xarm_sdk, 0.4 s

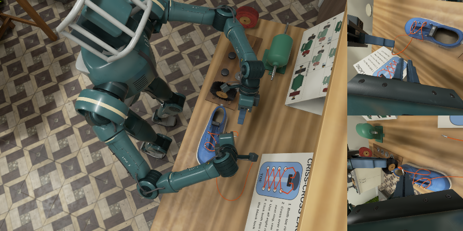R 496 -135 223, -4 63 -78, 39 -71 -59, 2. L 517 -57 235, 6 -61 -79, -7 79 -61, 10. Base. Camera 471 -415 1252, -19 28 -94, 94 32 -10
right.set_servo_cartesian([496.3, -135.3, 222.6, -142.9, -12.5, 19.3])
right.set_gripper_position(17)
left.set_servo_cartesian([517.5, -57.0, 235.1, -142.5, 0.6, -174.8])
left.set_gripper_position(79)
base.move(0.0, 0.0, 0.0)

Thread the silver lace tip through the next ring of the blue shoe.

right.set_servo_cartesian([487.0, -95.8, 220.8, -137.7, -0.7, 5.5])
right.set_gripper_position(0)
left.set_servo_cartesian([517.6, -57.0, 235.6, -142.5, 0.5, -174.8])
base.move(0.1, 0.0, 0.0)
